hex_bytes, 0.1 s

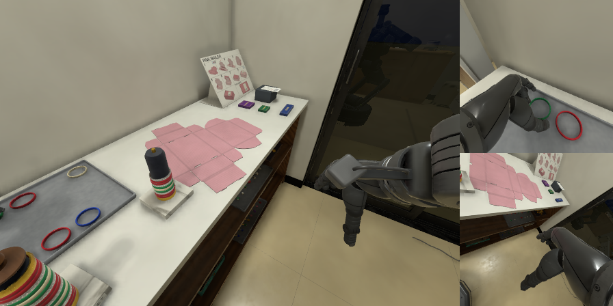R 194 289 216, 0 100 0, 0 0 100, 96, tips 15 -12 123, 21 106 124, 4 106 125, -13 107 122, -28 104 102. L -668 424 297, -15 82 55, 97 0 26, 51, tips 15 -2 124, 15 -92 125, 6 -43 74, -10 -40 66, -21 -39 60. Base. Camera 1267, 0 60 80, 100 0 0

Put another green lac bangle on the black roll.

8008008008008008000008008008008008008008008008008008008008008008007F880181680B8017F576E800800800800800800800800800800800800800800800800800800
